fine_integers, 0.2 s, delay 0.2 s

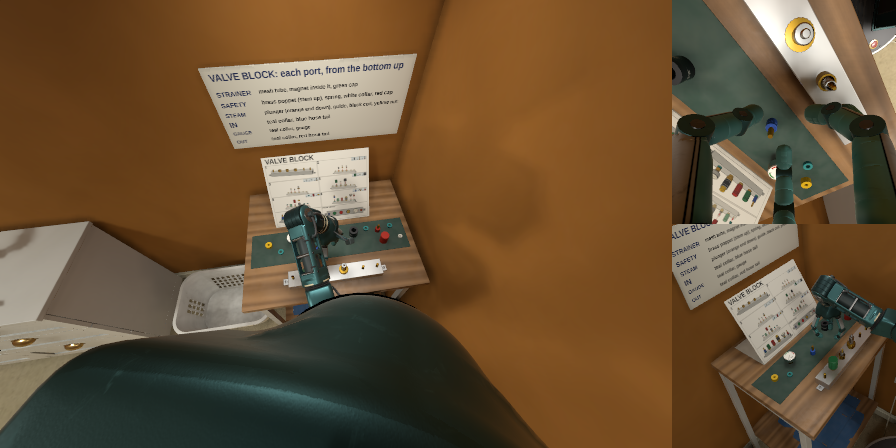R 432 183 120, -1 0 -100, -78 62 1, 48, tips 0 -32 152, 28 16 152, -28 16 152. Base. Head 20 57. Camera 96 24 844, 51 18 -84, 34 -94 0
43191,18325,11967,13634,-28192,-43,4832,0,-3236,15209,2795,1614,15211,-2835,1637,15222,0,0,0,3430,9954

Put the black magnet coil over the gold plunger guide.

54599,13620,9918,15335,-27365,57,4834,0,-3201,15217,2764,1623,15236,-2813,1593,15240,2,1,1,3428,9954
